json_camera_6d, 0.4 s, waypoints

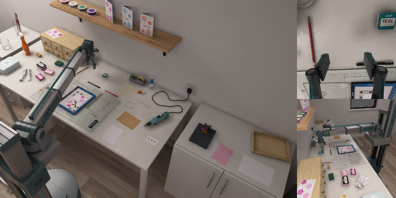R -504 -287 2240, -6 69 72, 84 42 -34, 68. Base. Camera 2303, 6 -69 -72
{"arm": {"position": [-0.504, -0.287, 2.240], "rotation": [0.538, -0.585, 0.606, 0.840, 0.424, -0.337], "gripper": 0.068}, "base": [0.000, 0.000, 0.000]}

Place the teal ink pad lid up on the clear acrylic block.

{"arm": {"position": [-0.404, -0.253, 2.255], "rotation": [0.528, -0.589, 0.611, 0.847, 0.415, -0.332], "gripper": 0.068}, "base": [0.000, 0.000, 0.000]}
